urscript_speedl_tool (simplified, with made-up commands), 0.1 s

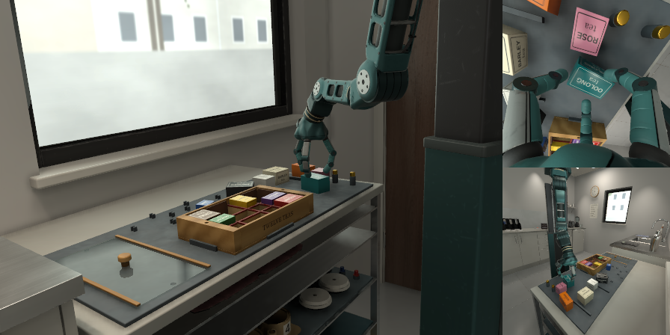R 164 310 1274, 0 100 -1, 58 -1 -82, 64, tips 0 -41 153, 35 20 152, -35 20 152. Base. Camera 381, -1 22 97, 100 6 0

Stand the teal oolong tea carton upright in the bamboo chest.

speedl(in_tool([-0.002, -0.001, 0.039, 0.00, 0.00, 0.00]), a=5)
rq_move(144)
set_thumb([0.000, 0.011, 0.000])
set_index([-0.012, -0.005, 0.000])
set_middle([0.010, -0.006, 0.000])
set_base([0.000, 0.000, 0.00])
